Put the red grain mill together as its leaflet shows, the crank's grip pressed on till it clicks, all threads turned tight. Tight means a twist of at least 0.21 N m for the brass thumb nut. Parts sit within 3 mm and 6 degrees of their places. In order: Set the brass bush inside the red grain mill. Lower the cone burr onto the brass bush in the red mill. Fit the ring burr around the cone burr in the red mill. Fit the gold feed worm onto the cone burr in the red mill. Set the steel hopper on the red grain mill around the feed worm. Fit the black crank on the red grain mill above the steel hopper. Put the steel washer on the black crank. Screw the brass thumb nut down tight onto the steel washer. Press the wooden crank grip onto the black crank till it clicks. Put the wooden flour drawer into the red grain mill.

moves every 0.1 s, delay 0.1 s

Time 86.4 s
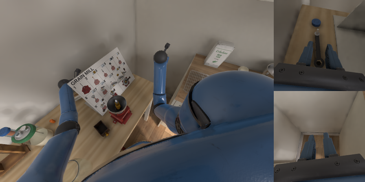C555 R549627412527564572594500465023e534647312 L411659392550553569581500442034e413628275

L505514505
L505510503
L504508500
hold
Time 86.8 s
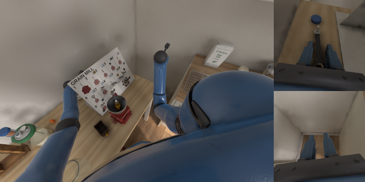C555 R549627412527564572594500465023e534647312 L413665394550553569581500441034e414625278

hold
L500499497500500500466
hold
hold
